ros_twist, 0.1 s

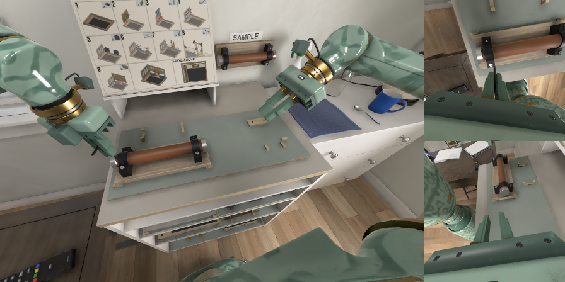R 422 -274 183, 2 75 -66, 100 -2 1, 20. L 468 133 145, -2 -10 -100, -48 -87 10, 4. Base. Head -20 49. Camera 171 -27 443, 61 -22 -76, -34 -94 0

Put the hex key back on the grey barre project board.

right_twist: {linear: {x: 0.008, y: 0.118, z: -0.011}, angular: {x: 0.00, y: 0.00, z: 0.00}}
right_gripper: {position: 0.020}
left_twist: {linear: {x: -0.030, y: -0.103, z: 0.031}, angular: {x: -0.59, y: 0.21, z: 0.36}}
left_gripper: {position: 0.000}
cmd_vel: {linear: {x: 0.000, y: 0.000}, angular: {z: 0.00}}
head: {pan: 0.00, tilt: 0.00}
